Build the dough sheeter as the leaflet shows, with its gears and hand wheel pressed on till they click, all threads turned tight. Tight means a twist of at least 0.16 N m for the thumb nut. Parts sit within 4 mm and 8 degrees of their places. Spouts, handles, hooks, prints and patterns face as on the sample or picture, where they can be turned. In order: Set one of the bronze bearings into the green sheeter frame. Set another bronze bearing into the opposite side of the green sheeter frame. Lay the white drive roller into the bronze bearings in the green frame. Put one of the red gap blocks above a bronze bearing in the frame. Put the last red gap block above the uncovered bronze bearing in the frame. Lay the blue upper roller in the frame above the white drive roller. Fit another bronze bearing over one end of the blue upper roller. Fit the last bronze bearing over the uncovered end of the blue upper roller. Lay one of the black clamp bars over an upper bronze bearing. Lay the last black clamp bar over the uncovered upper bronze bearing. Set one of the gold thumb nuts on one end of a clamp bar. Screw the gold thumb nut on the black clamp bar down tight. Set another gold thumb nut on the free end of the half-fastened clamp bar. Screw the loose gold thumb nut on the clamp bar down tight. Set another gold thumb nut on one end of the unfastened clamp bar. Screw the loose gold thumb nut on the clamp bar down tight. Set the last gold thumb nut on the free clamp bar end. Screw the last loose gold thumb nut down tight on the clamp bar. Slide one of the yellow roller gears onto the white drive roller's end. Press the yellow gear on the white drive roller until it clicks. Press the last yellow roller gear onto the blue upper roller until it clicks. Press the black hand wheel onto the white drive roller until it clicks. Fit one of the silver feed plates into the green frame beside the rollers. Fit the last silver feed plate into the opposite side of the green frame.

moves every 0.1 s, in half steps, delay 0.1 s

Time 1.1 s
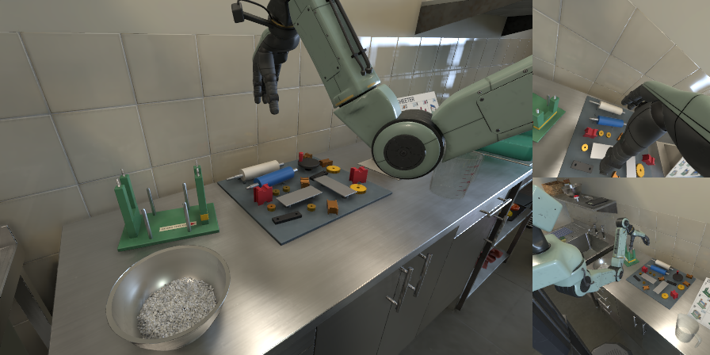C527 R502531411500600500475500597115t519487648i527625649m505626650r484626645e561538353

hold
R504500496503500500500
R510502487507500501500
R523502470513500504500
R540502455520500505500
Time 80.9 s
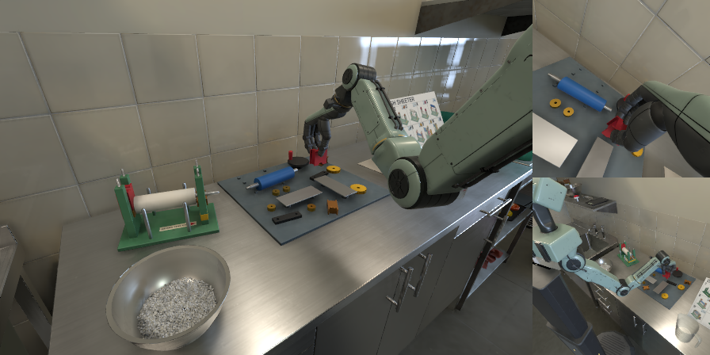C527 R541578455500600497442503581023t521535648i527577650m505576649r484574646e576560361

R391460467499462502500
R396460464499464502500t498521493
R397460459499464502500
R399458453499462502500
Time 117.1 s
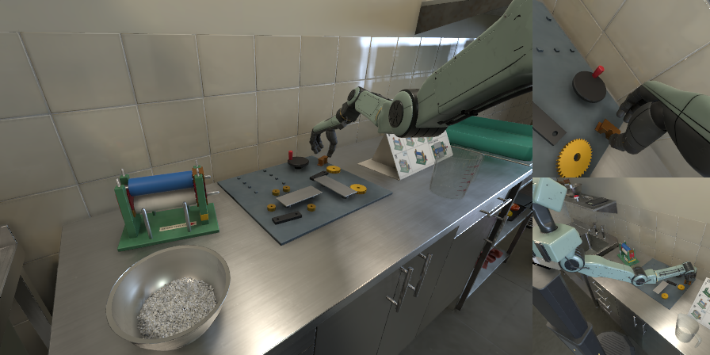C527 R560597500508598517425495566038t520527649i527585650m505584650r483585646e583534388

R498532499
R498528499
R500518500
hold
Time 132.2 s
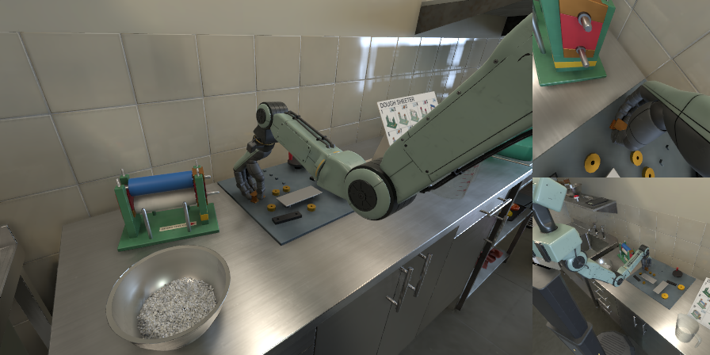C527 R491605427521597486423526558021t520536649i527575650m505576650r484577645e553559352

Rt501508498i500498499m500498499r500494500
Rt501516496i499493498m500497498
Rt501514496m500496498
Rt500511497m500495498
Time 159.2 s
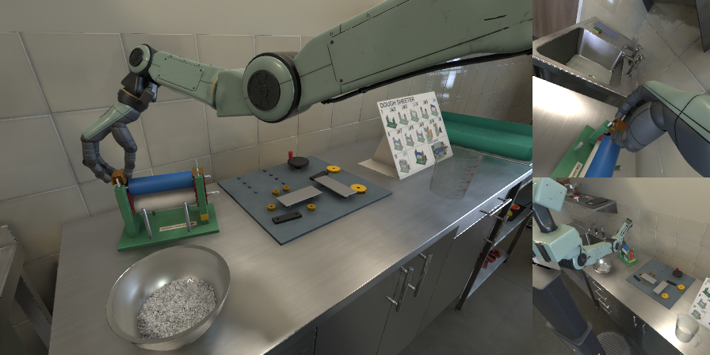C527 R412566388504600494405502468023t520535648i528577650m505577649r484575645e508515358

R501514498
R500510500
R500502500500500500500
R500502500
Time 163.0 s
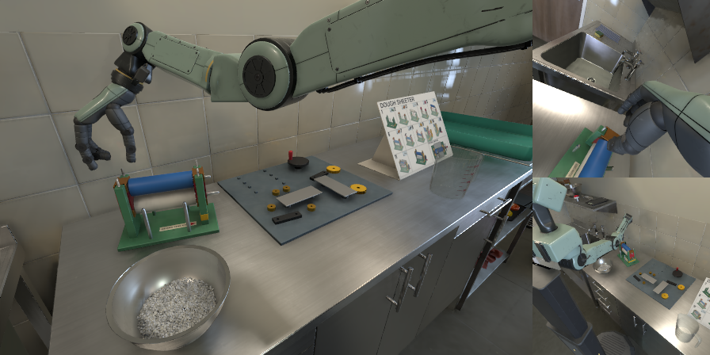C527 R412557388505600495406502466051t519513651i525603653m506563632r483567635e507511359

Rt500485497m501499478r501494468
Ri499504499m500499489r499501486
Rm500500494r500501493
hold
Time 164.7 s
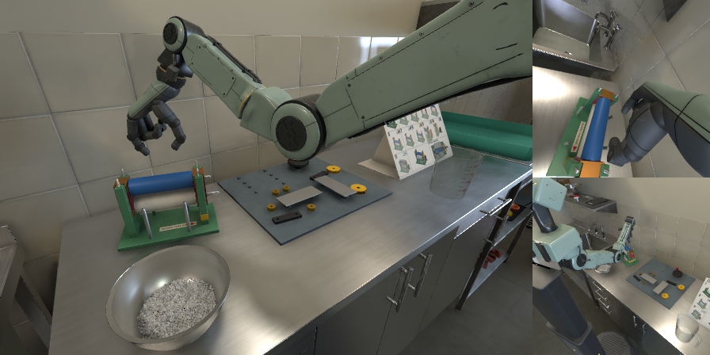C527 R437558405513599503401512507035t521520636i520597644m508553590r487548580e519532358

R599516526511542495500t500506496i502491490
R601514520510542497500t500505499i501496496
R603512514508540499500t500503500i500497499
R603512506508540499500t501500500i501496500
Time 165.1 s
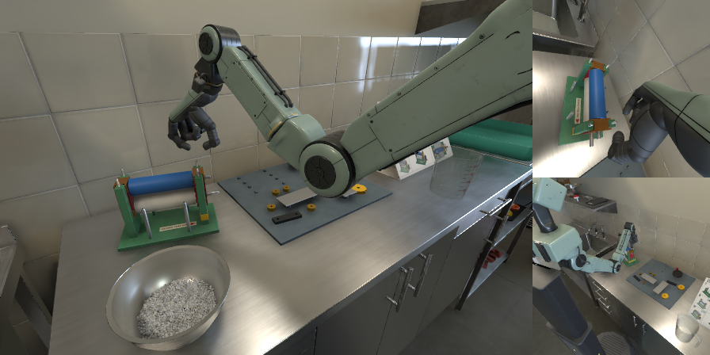C527 R459561410515599506408512538024t522527629i522587631m508553590r487548580e532547353

R604518502507542500500
R602524498508542503500t500502500
R599530494508542503500t500503499i500497499m500500499r500500499
R597538490506540502500t500501500i499500500m501500500r500501500
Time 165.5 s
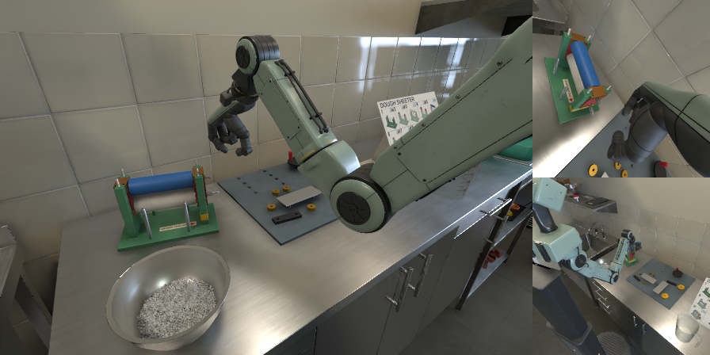C527 R482565410514599507425506566021t522527629i523583631m508553590r487548580e545559345

R593548490505538503500t500501500r500501500
R587558488507536505500i500501500r500500501
R578570486505530503500m499500500
R568578487506526502500m499500500
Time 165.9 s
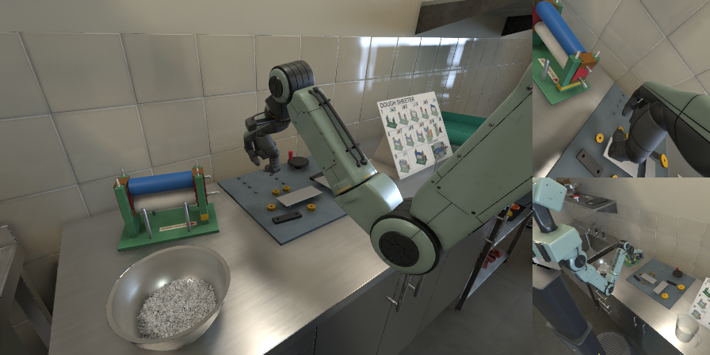C527 R502576408512599508446500584020t522529629i523583631m509552590r487549580e560570332

R556586486504520501500
R546590483502514501500
R536582484502510501500
R525568486
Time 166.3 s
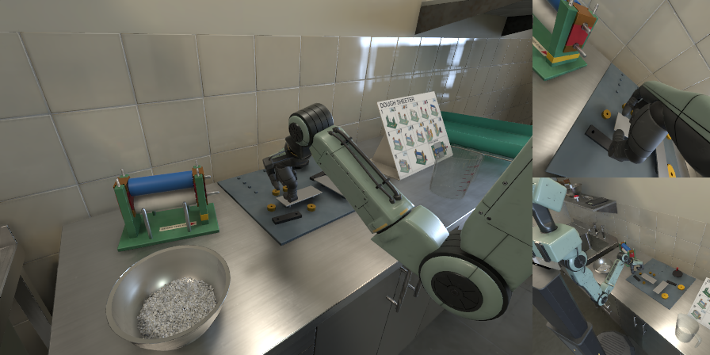C527 R514595404511599508458497591019t522529629i523583630m508552589r487548580e574575318

R515548489
R507530493500502500500
R502516497
hold
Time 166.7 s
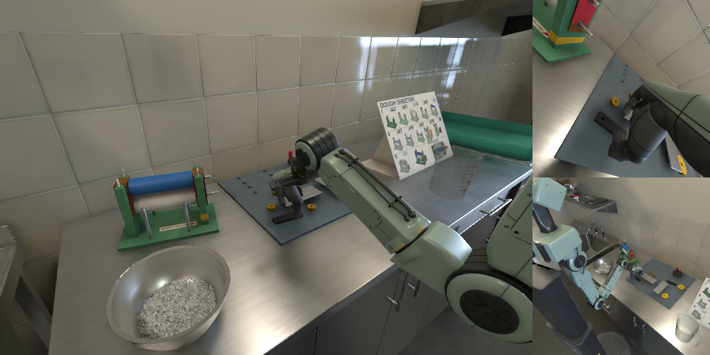C527 R517604402511599508460497592019t522529629i523583630m508552589r487548580e580576311

hold
hold
R500506500
R500516500
R501524498
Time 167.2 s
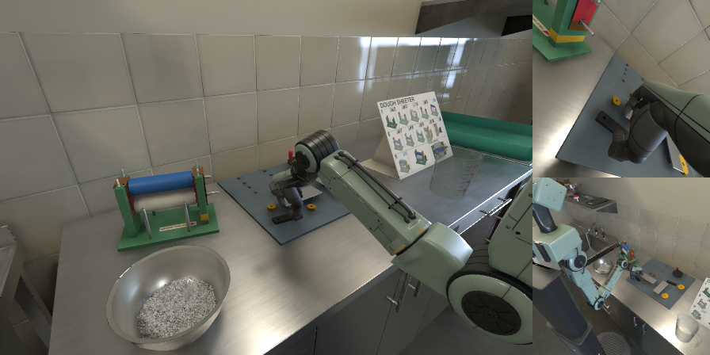C527 R517605402511599508460497592019t522529629i523583630m508552589r487548580e580576311

R500528500
R500524500
R500518500
R501510498
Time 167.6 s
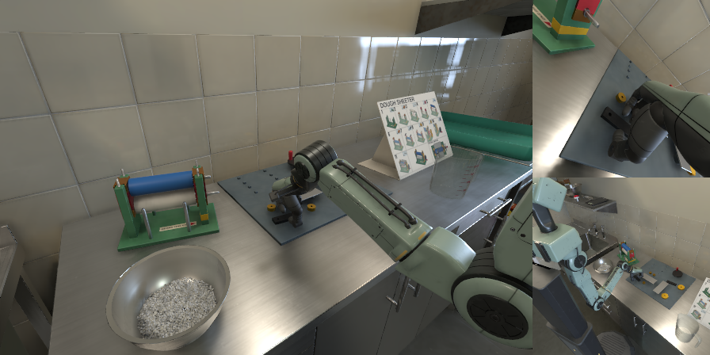C527 R517611402511599508460497592019t522529629i523583630m508552589r487548580e581577310

hold
hold
Rt500502500i500499500
Rt500505500i501495500
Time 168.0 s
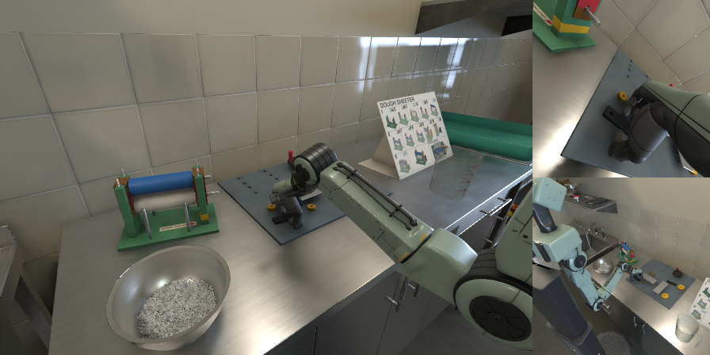C527 R517611402511599508460497592019t522529629i523583630m508552590r487548580e582577309

Rt500509500i501492500
Rt500511500i501489500
Rt500499499i500499499r500500499
Rt500499499i500499499m500500497r500500497
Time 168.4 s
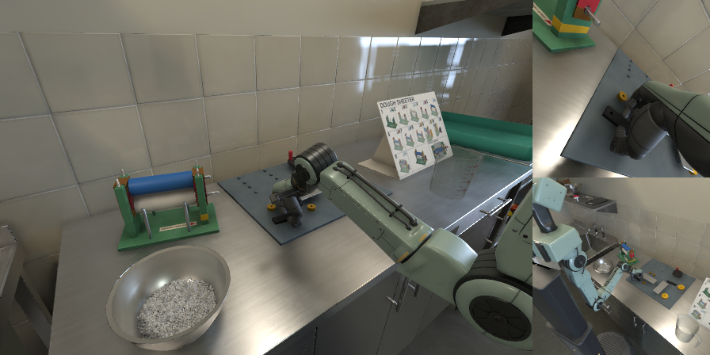C527 R517611402511599508460497592008t522537629i524576631m508552590r487548580e582577309

Rt501502498i501498498m500500496r500500496
Ri501496498
Rt500505499i500495499m500500496r500500496
Ri500495499m500500496
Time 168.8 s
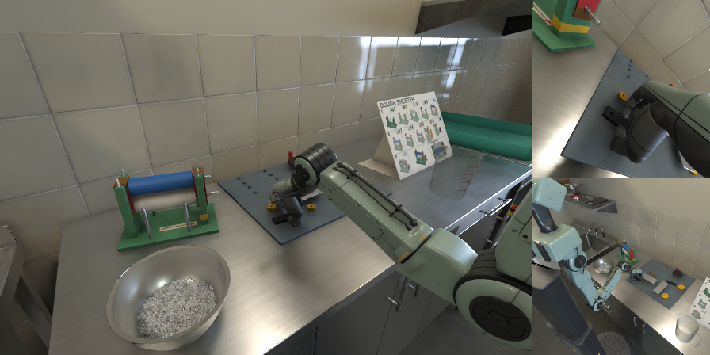C527 R517611402511599508460497592008t523537628i524575629m508553586r487548576e582577309

Rt500505498r500500497
Rm500500496r500501497
Ri501495498r500501497
Rm501500496r500501497
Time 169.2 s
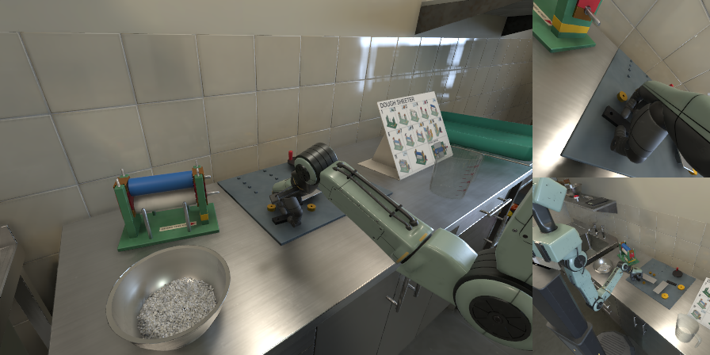C527 R517611402511599508460497592008t522537628i524575630m508553581r487549572e582577309

R500500500m501500497r500501497
R500492500m500500497r500501497
R499482502
R499464502m500501498r500501498
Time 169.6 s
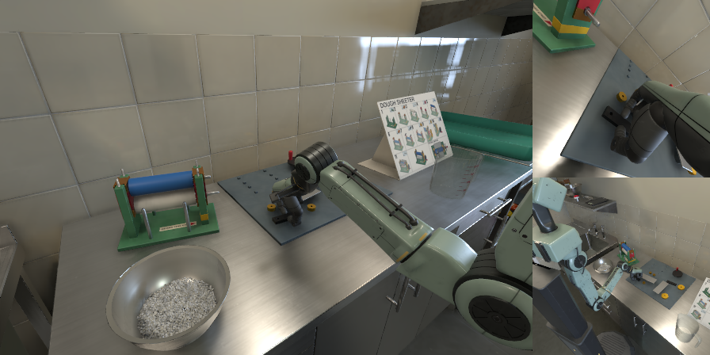C527 R517610402511599508460497592008t522537628i524575630m508553577r487550568e582577309

R499448502501500498500
R490428508501498498500
R484410513
R480396515500498500500
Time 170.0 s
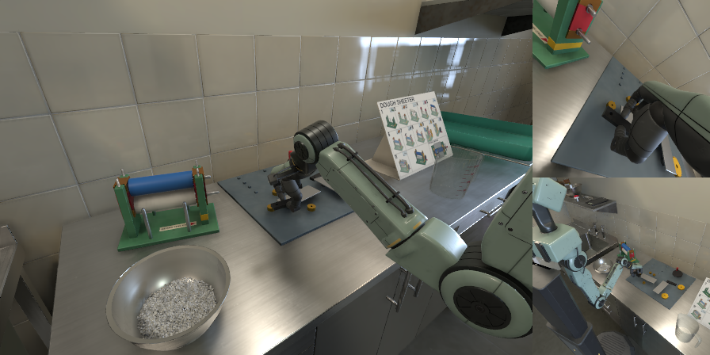C527 R515597403511599509460496591008t522537628i524575630m508554576r487551567e579576312

R479388512500496500500
R475384507501490498500
R467386506500484497500
R440404509498474496500
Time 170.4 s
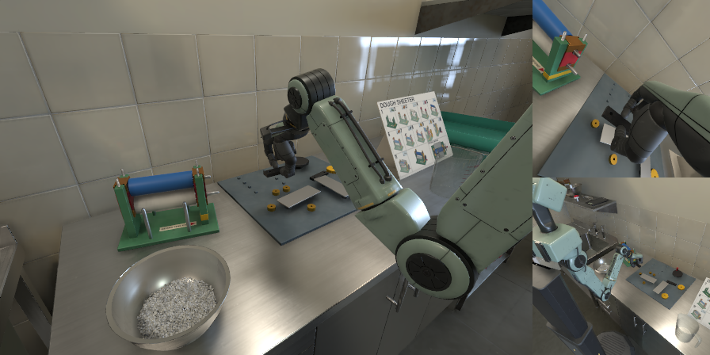C527 R510573406511599511454495589008t522537628i524575630m508554576r487551567e568573324

R413430512497462493500
R394462516497454490500
R384488516497452490500
R382506512497452493500
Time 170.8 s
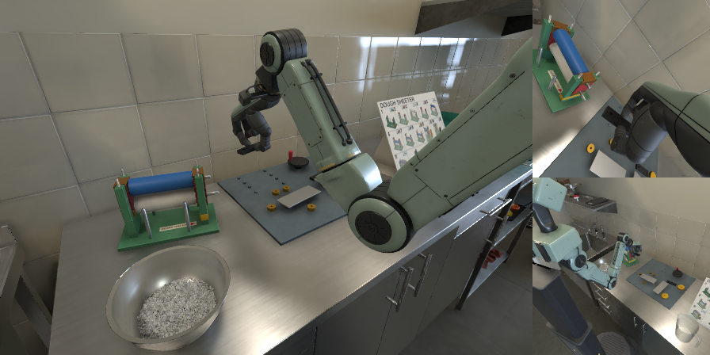C527 R491560409514598513430501572008t522537628i524575630m508554576r487551567e552565339

R382514508498452496500
R383518503497452498500
R381516495497452500500
R382514488498454503500
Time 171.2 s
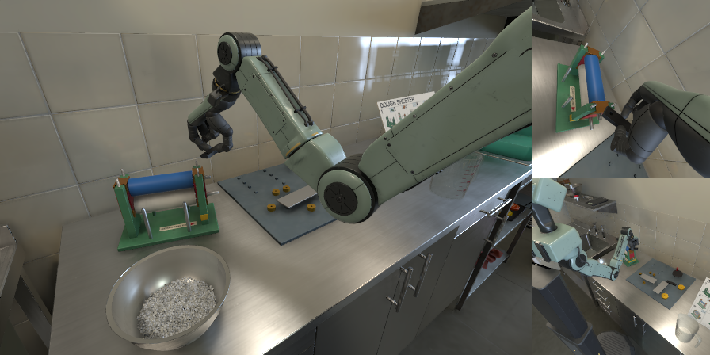C527 R465562410514598515409507542008t522537628i524575630m508554576r487551567e539556346

R382512480498454503500
R385510473497456505500
R387506467494456508500
R390504462495458511500
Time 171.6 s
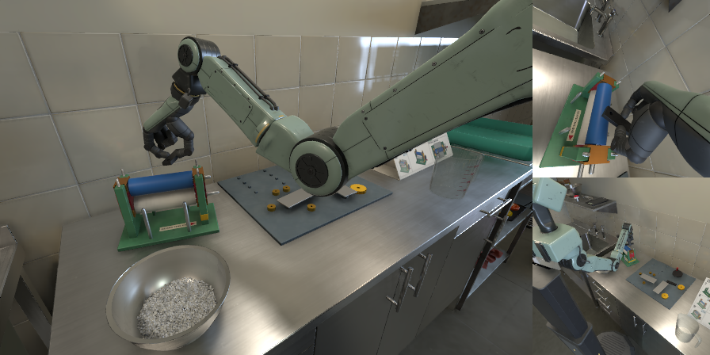C527 R439565405508598516401507509008t522537628i524575630m508554576r487551567e527545351

R396500456495460511500
R409494456496464512500
R424486459496470512500
R450498470499480509500
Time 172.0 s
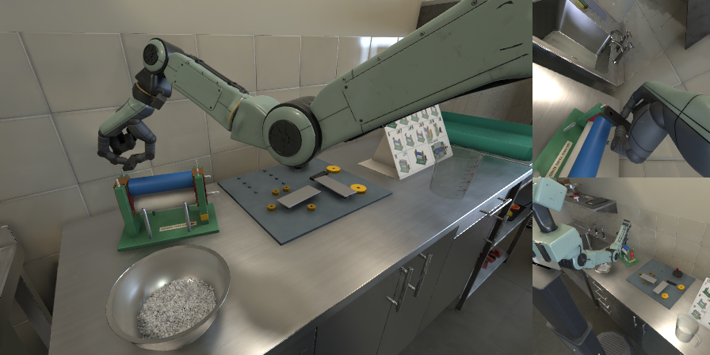C527 R416563396497599513402500479008t522537628i524575630m508554576r487551567e516532353

R473514483500488507500
R490526493
R497522500499498502500
R502514501
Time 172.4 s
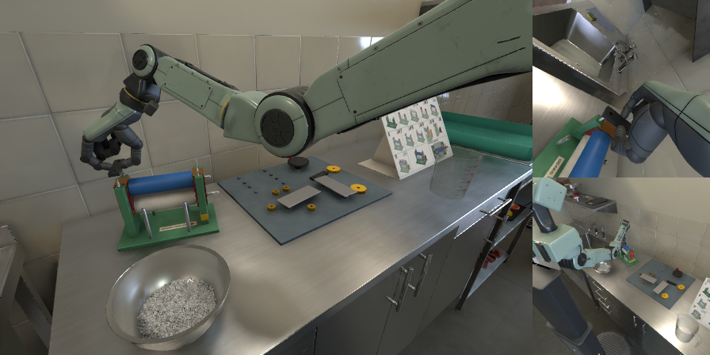C527 R411566392493599513404497471008t522537628i524575630m508554576r487551567e513528353

hold
hold
R500500500
hold
hold
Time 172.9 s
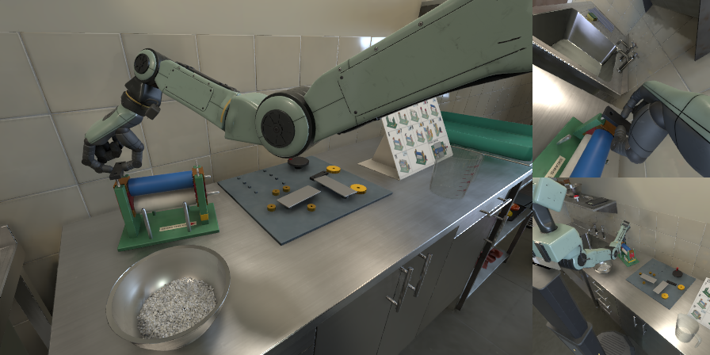C527 R411567392493599512404497471008t522537628i524575630m508554576r487551567e513528353

R500500500499502502500
R500500500497504505500
R502504501495504504500
R502508501495502504500
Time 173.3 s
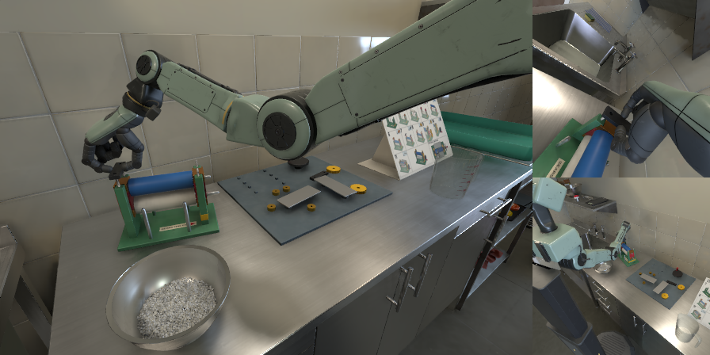C527 R411568392491599511404494473008t522537628i524575630m508554576r487551567e514529353

R500514500
R500518500
R501516498
R501512498
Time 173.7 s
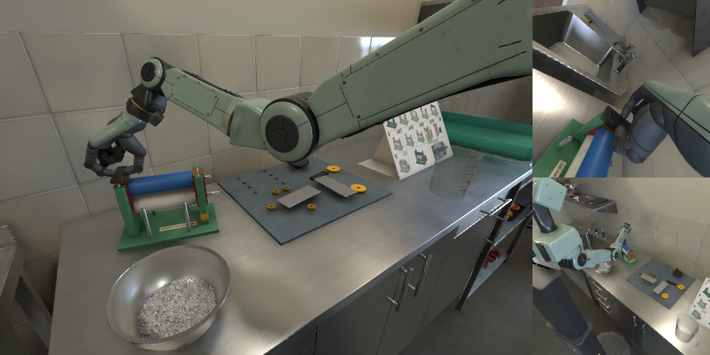C527 R411571393490599509404493473008t522537628i524575630m508554576r487551567e515530353

R500506500
hold
hold
Rt501503499i501496498
Rt500501500i500499500
